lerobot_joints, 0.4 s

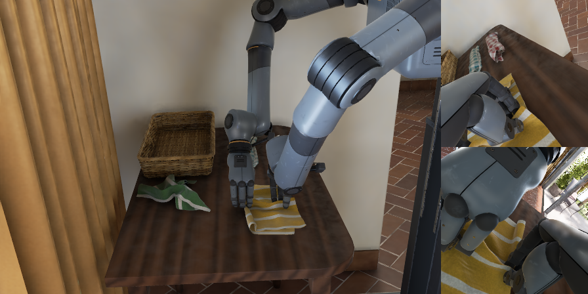R joints 73 32 -125 87 38 4 33, 461 15 22, 0 1 -100, 8 100 1, 0, tips 17 32 122, 23 47 124, 6 46 124, -13 48 121. L joints 64 44 -120 94 -29 8 80, 355 20 23, -1 0 -100, 8 100 0, 0, tips 16 -39 122, 24 -56 123, 6 -55 126, -13 -51 122. Torso joints 763. Base. Camera 538 1063 648, -1 -92 -40, -100 3 -4
{"right_j1.pos": 73.0, "right_j2.pos": 31.9, "right_j3.pos": -124.8, "right_j4.pos": 86.7, "right_j5.pos": 38.2, "right_j6.pos": 4.1, "right_j7.pos": 33.2, "right_grip.pos": 0, "right_thumb_x.pos": 16.7, "right_thumb_y.pos": 31.7, "right_thumb_z.pos": 122.0, "right_index_x.pos": 23.5, "right_index_y.pos": 47.3, "right_index_z.pos": 123.8, "right_middle_x.pos": 5.6, "right_middle_y.pos": 46.3, "right_middle_z.pos": 124.0, "right_ring_x.pos": -12.6, "right_ring_y.pos": 47.9, "right_ring_z.pos": 121.2, "left_j1.pos": 64.0, "left_j2.pos": 43.5, "left_j3.pos": -120.0, "left_j4.pos": 93.6, "left_j5.pos": -29.2, "left_j6.pos": 7.6, "left_j7.pos": 80.4, "left_grip.pos": 0, "left_thumb_x.pos": 16.1, "left_thumb_y.pos": -39.5, "left_thumb_z.pos": 122.4, "left_index_x.pos": 24.3, "left_index_y.pos": -55.8, "left_index_z.pos": 123.0, "left_middle_x.pos": 5.6, "left_middle_y.pos": -55.3, "left_middle_z.pos": 125.6, "left_ring_x.pos": -12.9, "left_ring_y.pos": -51.3, "left_ring_z.pos": 121.6, "t1.pos": 763.1, "forward.pos": 0.0, "left.pos": 0.0, "turn_left.pos": 0.0}

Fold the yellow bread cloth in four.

{"right_j1.pos": 75.9, "right_j2.pos": 33.9, "right_j3.pos": -125.1, "right_j4.pos": 90.5, "right_j5.pos": 38.3, "right_j6.pos": 3.3, "right_j7.pos": 34.3, "right_grip.pos": 0, "right_thumb_x.pos": 20.6, "right_thumb_y.pos": 58.4, "right_thumb_z.pos": 111.0, "right_index_x.pos": 22.5, "right_index_y.pos": 30.7, "right_index_z.pos": 115.5, "right_middle_x.pos": 5.6, "right_middle_y.pos": 38.1, "right_middle_z.pos": 119.2, "right_ring_x.pos": -12.7, "right_ring_y.pos": 48.7, "right_ring_z.pos": 121.2, "left_j1.pos": 67.3, "left_j2.pos": 45.0, "left_j3.pos": -121.6, "left_j4.pos": 97.0, "left_j5.pos": -29.1, "left_j6.pos": 7.1, "left_j7.pos": 82.1, "left_grip.pos": 0, "left_thumb_x.pos": 21.1, "left_thumb_y.pos": -66.6, "left_thumb_z.pos": 109.3, "left_index_x.pos": 23.3, "left_index_y.pos": -44.0, "left_index_z.pos": 118.0, "left_middle_x.pos": 5.6, "left_middle_y.pos": -42.9, "left_middle_z.pos": 120.2, "left_ring_x.pos": -13.0, "left_ring_y.pos": -50.2, "left_ring_z.pos": 121.2, "t1.pos": 763.1, "forward.pos": -0.1, "left.pos": 0.0, "turn_left.pos": 0.0}
